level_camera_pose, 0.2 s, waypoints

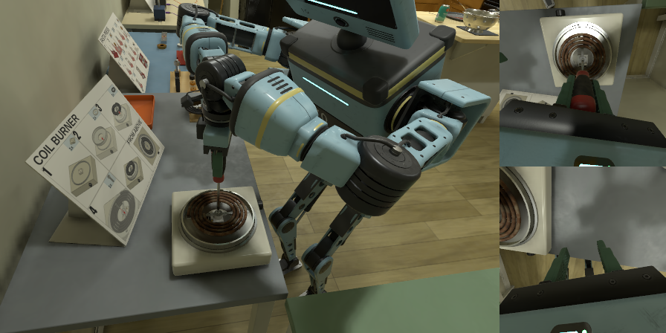R -52 522 740, 0 100 -1, -56 1 83, 50. L -32 442 524, 0 100 0, -8 0 -100, 29. Base. Camera 681, 5 64 77, 100 -8 0
R487630435500600499444501583050 L492611381500600500492500400029 B500500500

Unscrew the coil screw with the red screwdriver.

R487631435 L492610381500600500492500400000
